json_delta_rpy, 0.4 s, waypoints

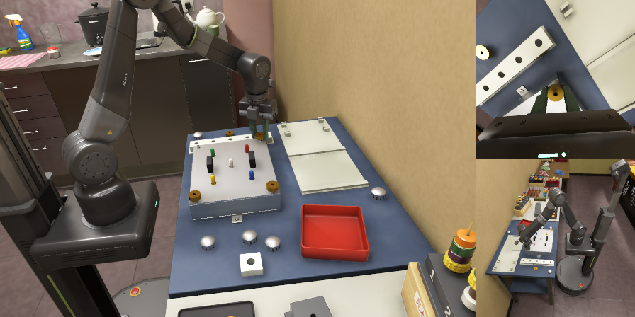R 520 190 79, 0 0 -100, 85 -52 0, 30. Base. Camera 438 -750 608, 0 84 -54, 99 -7 -10

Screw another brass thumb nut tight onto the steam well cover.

{"arm": {"position": {"x": 0.1, "y": 0.2, "z": -2.1}, "rotation": {"roll": -0.1, "pitch": 0.0, "yaw": -17.6}, "grip": 0.37}, "base": {"forward": -0.3, "left": 0.2, "turn_left": 0.0}}
